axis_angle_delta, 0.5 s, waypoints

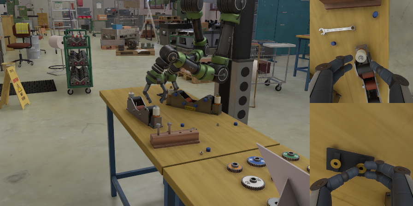R 248 -188 26, 1 -2 -100, -60 80 -2, 10, tips 0 -14 129, 12 14 131, -12 13 131. L 533 281 146, -3 0 -100, 97 -24 -3, 40, tips 0 29 146, 12 -28 147, -12 -28 147. Base. Camera 1073 1641 595, -35 -89 -30, -93 37 0

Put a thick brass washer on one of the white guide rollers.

right position: 0.0 0.1 0.9; rotation: -0.62 0.46 0.63 0.1; gripper: 0.0; thumb: 0.0 0.8 -0.5; index: 0.0 -0.7 -0.4; middle: 0.0 -0.6 -0.3
left position: 0.0 0.0 0.0; thumb: 0.0 0.0 0.0; index: 0.0 0.0 0.0; middle: 0.0 0.0 0.0
base: 0.0 0.0 0.0
